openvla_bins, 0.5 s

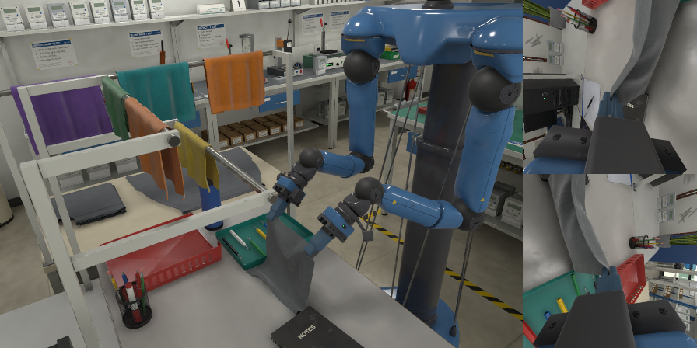R 34 134 1175, -56 81 -15, -58 -52 -63, 2. L 133 206 1020, -69 72 3, 58 53 62, 2. Base. Camera 834, -5 -89 -45

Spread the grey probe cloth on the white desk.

96 106 97 120 122 142 7 96 105 97 121 122 139 4 128 128 128
